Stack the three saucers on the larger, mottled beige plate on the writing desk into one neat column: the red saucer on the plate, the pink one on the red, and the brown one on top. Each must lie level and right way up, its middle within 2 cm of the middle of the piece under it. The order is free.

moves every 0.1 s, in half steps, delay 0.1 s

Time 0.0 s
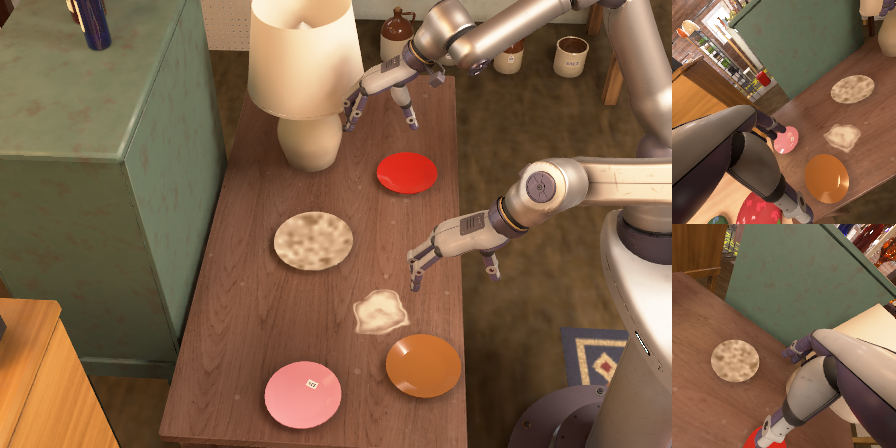C546 R518748559500600500400500508106t516488636i528615637m506616638r482616634 L544743460499600500600501492106t517512636i528385637m506384638r482384634

hold
Rt500498500i500503499m500501500
Rt500491496i501512494m500507496r500503498
Rt500482490i502520488m500514491r499512493
Rt502477484i503524481m500521484r498520487
Rt503480484i502519483m500520484r498521484
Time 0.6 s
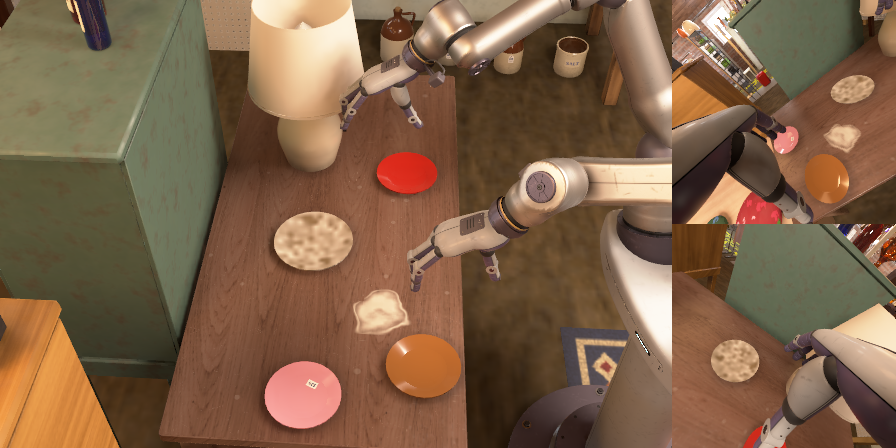C546 R518748559500600500400500508106t516475630i530630629m506625632r482623630 L544743460499600500600501492106t517512636i528385637m506384638r482384634

Rt501488489r498518484
Rt498495494i501504494m500509491
Rt498498498i500501498m500505495r499506494
Rt499499499
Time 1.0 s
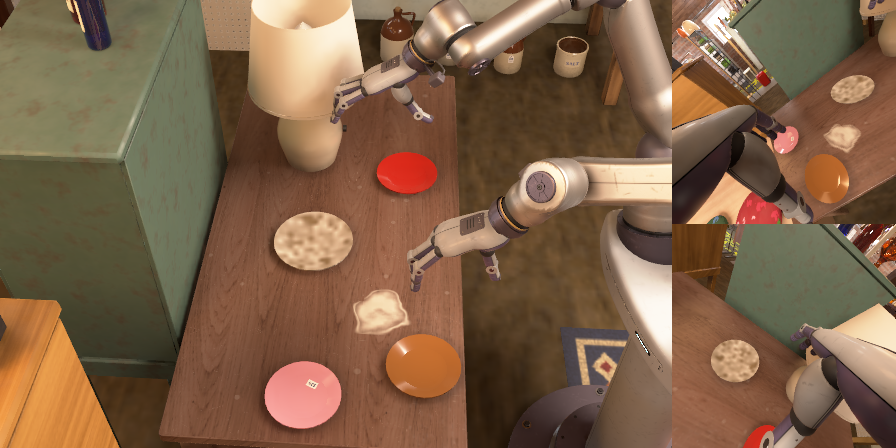C546 R518748559500600500400500508106t517460616i532644615m506644617r479644612 L544743460499600500600501492106t517512636i528385637m505384638r482384634

R507506501500504500500 L500500491500498500500
R516514502500510500500 L502500475500494500500
R528526505501518502500 L503500453500490500500
R540540506501526502500 L501500434500486500500
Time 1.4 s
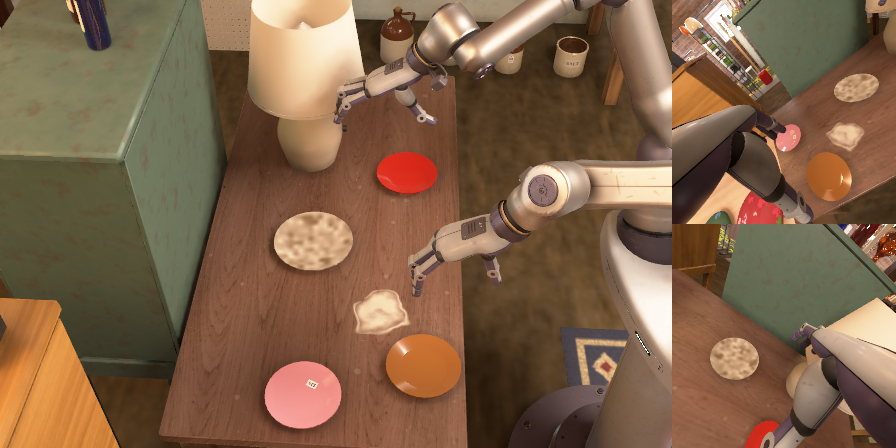C546 R520750560500600500401500513106t517459616i532644614m506645615r479645611 L545743456499600501600501495106t517512636i528385637m505384638r482384634

R549548506499530503500 L503500420500482500500
R552552507499532503500 L504500411500480500500
R550554513499534503500 L504500406500478500500
R546560519498536501500 L502500403498478501500
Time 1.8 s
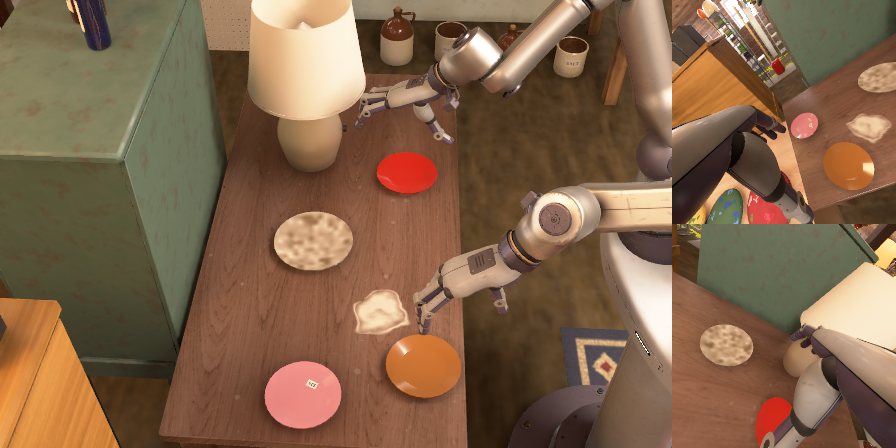C546 R531760561498600500406498535106t517459616i532644614m505645615r479645611 L545743439499600501600501508106t517512636i528385637m506384638r482384634

R538566531498532501500 L503500409498480501500
R529570544499526503500 L504498421498482501500
R515574559499520503500 L502500436499486498500
R500574572499516503500 L501500453499490498500
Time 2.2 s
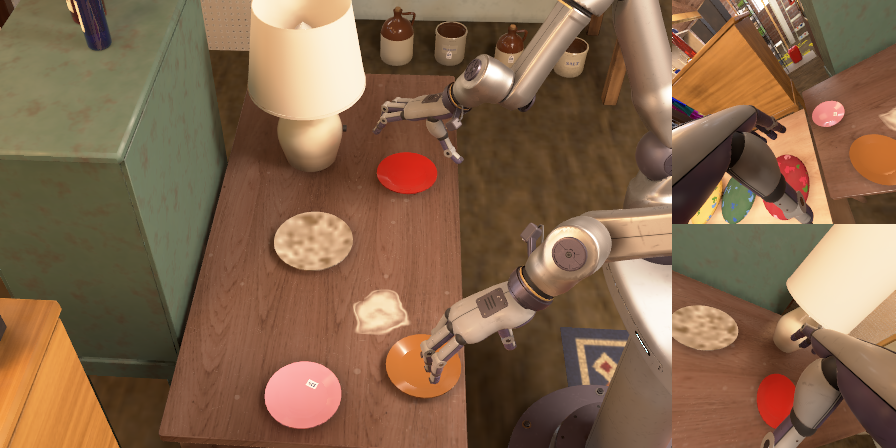C546 R538775569496600500416497555106t517459616i532644614m505645615r479645611 L546743420499600500597501523106t517512636i528385637m505384638r482384634

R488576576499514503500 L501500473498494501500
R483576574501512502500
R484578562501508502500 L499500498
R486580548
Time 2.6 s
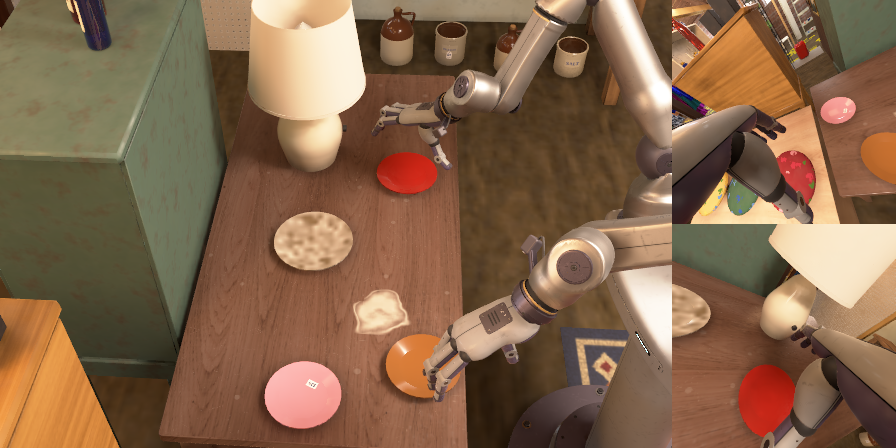C546 R535791585495600501422496563106t517459616i532644614m505645615r479645611 L546743415499600500597501526106t517512636i528385637m505384638r482384634

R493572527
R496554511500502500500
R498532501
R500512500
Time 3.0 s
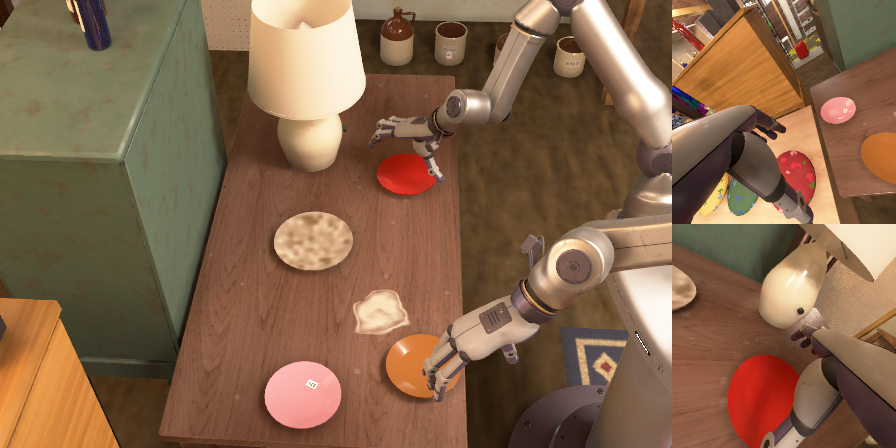C546 R534805590495600500423496564106t517459616i532644614m505645615r479645611 L546743415499600500597501526106t517512636i528385637m505384638r482384634

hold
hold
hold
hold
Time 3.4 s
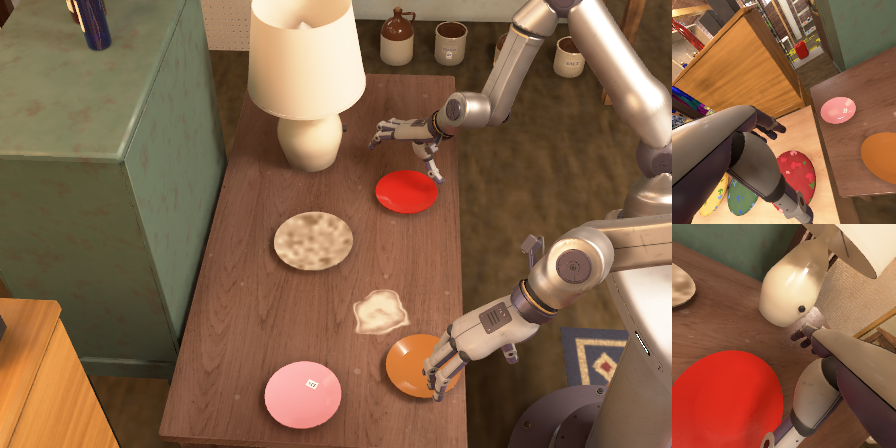C546 R534806590495600501423495564106t517459616i532644614m505645615r479645611 L546743415499600500597501526106t517512636i528385637m505384638r482384634

R499500487
R496500471
R496502456498498501500
R496504451
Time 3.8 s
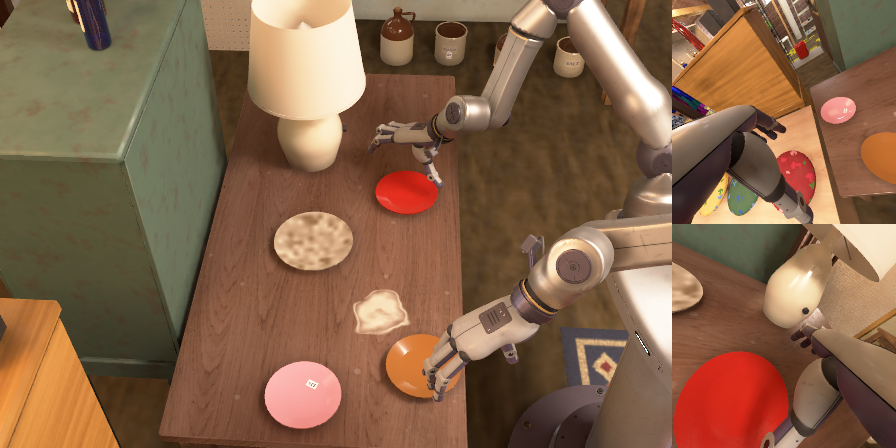C546 R533806586494600500423495564106t517459616i532644614m505645615r479645611 L546743415499600500597501526106t517512636i528385637m506384638r482384634

R496504456501498502500
R497500469
R499500483
hold
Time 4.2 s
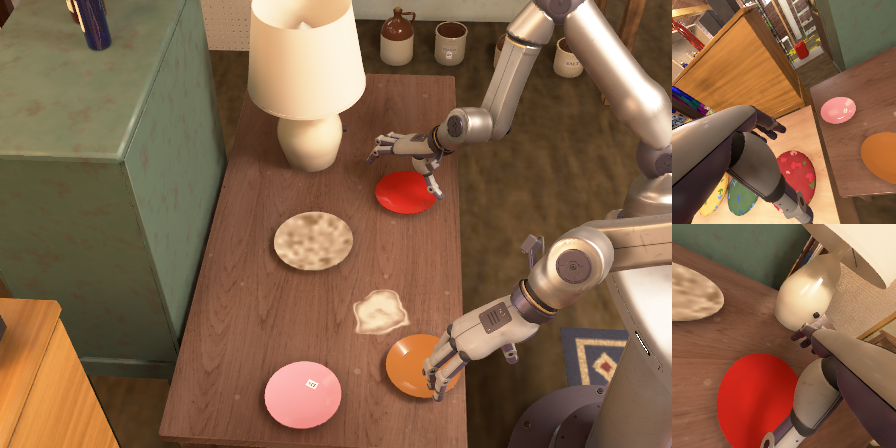C546 R533806578493600500422495563106t517459616i532644614m506645615r479645611 L546743415499600500597501526106t517512636i528385637m506384638r482384634

hold
hold
R500512491t500504503i499495506m500495506r501495505
R499524483499500498500t500508507i499489510m500489510r501489510
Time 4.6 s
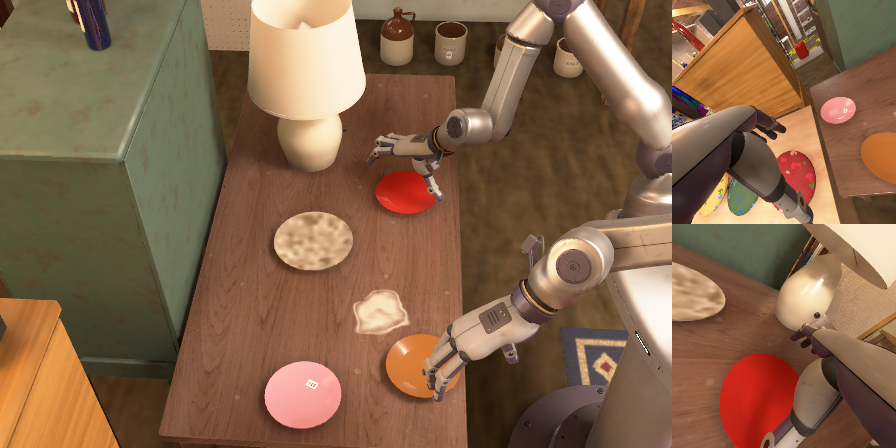C546 R532806578493600500422495563106t517459616i532644615m506645615r479645611 L546743415499600500597501526106t517512636i528385637m506384638r482384634

R500530480t500510509i499488511m500488511r501488511
R501524487t500511509i498487510m500487510r501488510
R501514493t500510507i499488509m500488509r501489509
R499504498t500509505i499488508m500488508r501488508
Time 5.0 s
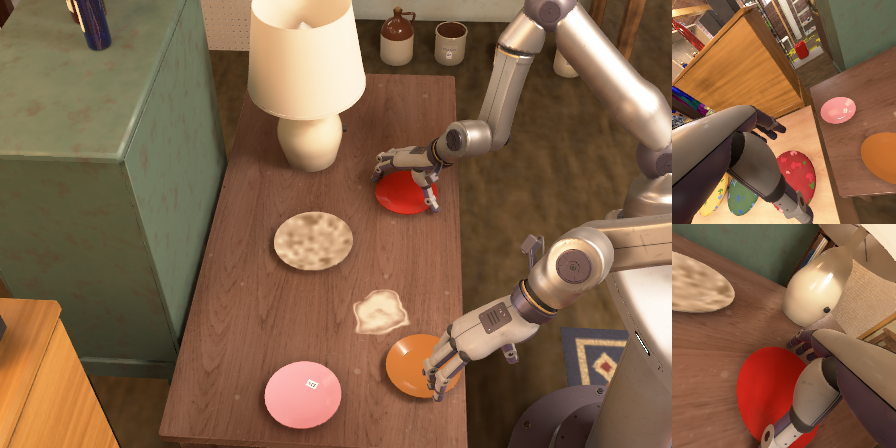C546 R533812574494600500422496563106t517470625i530630628m506631628r481631624 L546743415499600500597501526106t517512636i528385637m505384638r482384634

Rt500500502i499489508m500488508r501488508
Rt500493494i499489506m500501498r501488506
Rt500496497i500500499m500499499r500497502
Rt500504500i500501498m500500498
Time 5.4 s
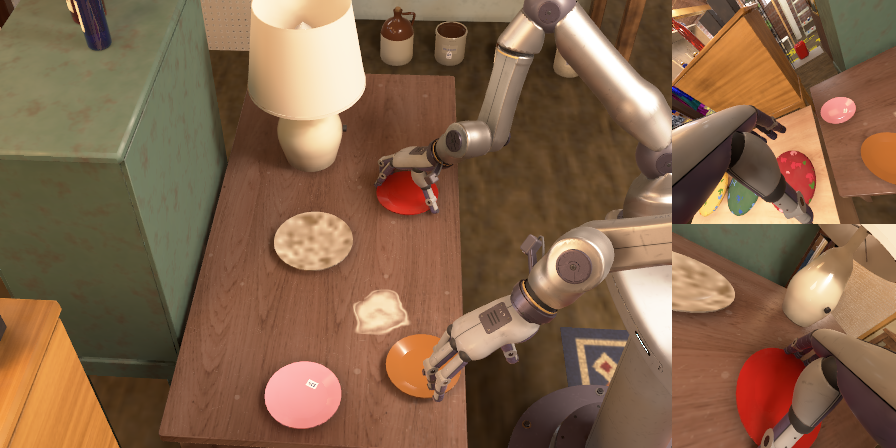C546 R532812574494600500422495563106t517468625i529619636m505624633r482617633 L546743415499600500597501526106t517512636i528385637m505384638r482384634

Rt500508504i500499499m500496501
Rt500508504i500496501m500495502r500500501
Rt500506503i500494502m500495502r500498501
Rt499505503i500494503m500494503r500497501
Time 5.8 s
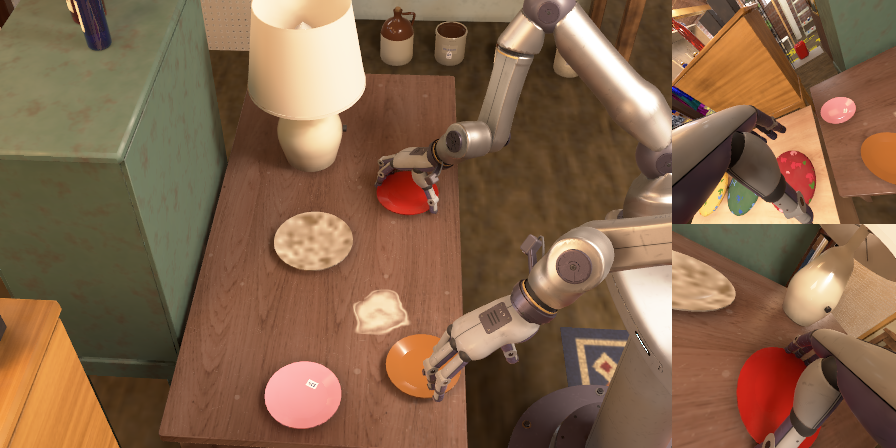C546 R533812574494600500422496563106t517475628i529620634m505623633r482618633 L546743415499600500597501526106t517512636i528385637m505384638r482384634

R500498500t499504501i500493503m500493503r500497501
R500486500i500492503
R497470499
R490446493
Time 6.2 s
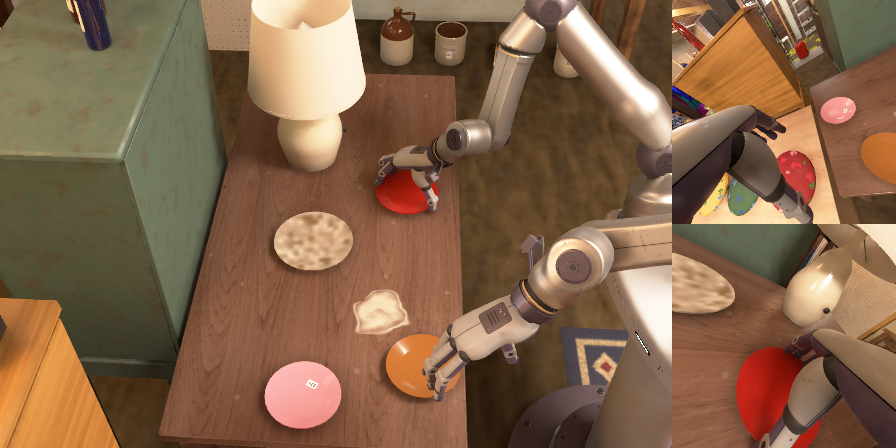C546 R533810574494600500422496563106t518477629i529620635m506623634r482616634 L546743415499600500597501526106t517512636i528385637m505384638r482384634

R478432486
R456436470t497502500r500498501
R434452455
R424476444502498499500
